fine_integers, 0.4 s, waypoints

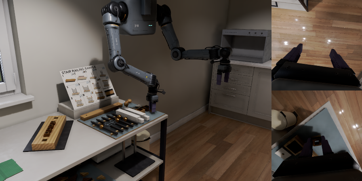R 180 10 39, 0 1 -100, 95 -32 0, 31. L 550 332 276, 0 0 -100, 0 100 0, 94. Camera 1301 -1176 698, -71 64 -30, 67 74 0
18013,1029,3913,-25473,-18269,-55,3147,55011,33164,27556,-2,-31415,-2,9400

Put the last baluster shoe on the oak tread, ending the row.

15988,-3725,9655,-25694,-18000,-65,1997,55016,33127,27563,-4,-31417,-1,9400
